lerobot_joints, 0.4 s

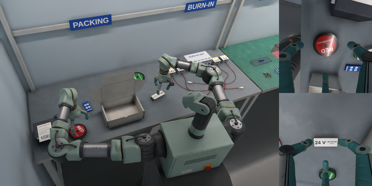R joints 93 15 -89 77 -125 112 124, 561 -50 900, 0 0 -100, 14 99 0, 77, tips 0 -47 147, 40 23 146, -40 23 146. L joints 68 82 -60 100 -134 122 25, 391 527 901, 0 0 -100, 64 77 0, 124, tips 0 70 147, 60 -35 146, -61 -35 146. Torso joints 287. Base. Camera -418 411 2006, 64 -20 -74, -24 -97 5
{"right_j1.pos": 92.5, "right_j2.pos": 15.3, "right_j3.pos": -89.1, "right_j4.pos": 77.4, "right_j5.pos": -124.6, "right_j6.pos": 111.9, "right_j7.pos": 123.9, "right_grip.pos": 54, "right_thumb_x.pos": 0.0, "right_thumb_y.pos": -46.5, "right_thumb_z.pos": 146.8, "right_index_x.pos": 40.3, "right_index_y.pos": 23.3, "right_index_z.pos": 146.2, "right_middle_x.pos": -40.3, "right_middle_y.pos": 23.3, "right_middle_z.pos": 146.3, "left_j1.pos": 68.2, "left_j2.pos": 82.5, "left_j3.pos": -59.8, "left_j4.pos": 100.2, "left_j5.pos": -133.7, "left_j6.pos": 122.3, "left_j7.pos": 24.6, "left_grip.pos": 87, "left_thumb_x.pos": 0.0, "left_thumb_y.pos": 69.9, "left_thumb_z.pos": 146.7, "left_index_x.pos": 60.1, "left_index_y.pos": -34.7, "left_index_z.pos": 146.4, "left_middle_x.pos": -60.7, "left_middle_y.pos": -35.0, "left_middle_z.pos": 146.4, "t1.pos": 286.7, "forward.pos": 0.0, "left.pos": 0.0, "turn_left.pos": 0.0}

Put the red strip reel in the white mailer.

{"right_j1.pos": 92.5, "right_j2.pos": 15.3, "right_j3.pos": -89.1, "right_j4.pos": 77.4, "right_j5.pos": -124.6, "right_j6.pos": 111.9, "right_j7.pos": 123.9, "right_grip.pos": 54, "right_thumb_x.pos": 0.0, "right_thumb_y.pos": -46.3, "right_thumb_z.pos": 146.9, "right_index_x.pos": 40.6, "right_index_y.pos": 23.6, "right_index_z.pos": 146.3, "right_middle_x.pos": -40.5, "right_middle_y.pos": 23.6, "right_middle_z.pos": 146.3, "left_j1.pos": 58.5, "left_j2.pos": 82.2, "left_j3.pos": -60.9, "left_j4.pos": 99.7, "left_j5.pos": -128.7, "left_j6.pos": 107.2, "left_j7.pos": 32.4, "left_grip.pos": 87, "left_thumb_x.pos": 0.0, "left_thumb_y.pos": 70.0, "left_thumb_z.pos": 146.7, "left_index_x.pos": 60.6, "left_index_y.pos": -35.0, "left_index_z.pos": 146.1, "left_middle_x.pos": -60.6, "left_middle_y.pos": -35.3, "left_middle_z.pos": 146.1, "t1.pos": 286.7, "forward.pos": -0.1, "left.pos": 0.1, "turn_left.pos": 0.0}
